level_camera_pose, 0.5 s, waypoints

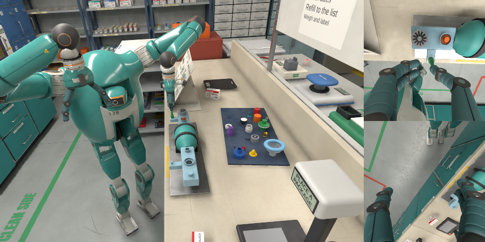R -334 369 669, 0 100 0, 76 0 65, 126, tips 0 -75 146, 12 74 147, -12 74 147. L -78 549 994, 0 100 1, 4 1 -100, 20, tips 0 20 146, 12 -17 146, -12 -18 146. Base. Camera 694, -2 54 84, 100 5 0
R416592417500600500576500565126t500500500i500500500m500500500 L480637498500600501504501400020t500500500i500500500m500500500 B500500500

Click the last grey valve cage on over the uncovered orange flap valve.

L492632497500600501504501400025t500504499i500495500m500496500
